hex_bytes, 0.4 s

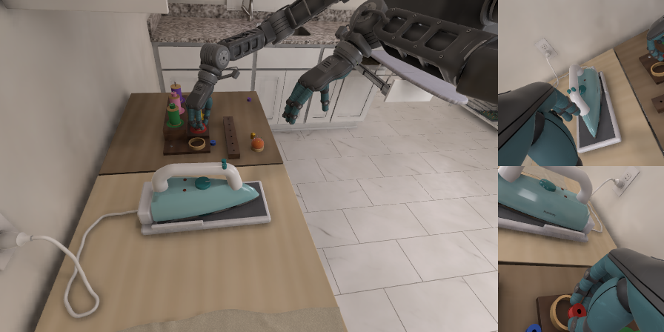R -132 479 722, 0 100 -1, -50 -1 -86, 14, tips 15 32 124, 24 60 125, 7 61 125, -10 42 57. L 166 313 554, 0 100 0, 91 0 41, 96, tips 15 12 123, 21 -106 124, 4 -106 125, -13 -107 122. Base. Camera 567, 4 68 73, 100 -6 0

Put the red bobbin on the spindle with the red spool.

5C167D74C800800800FFF8037EF8047FA80B80C80080080080080480F800800800800800800000800800800800800800800800800800800800800800800
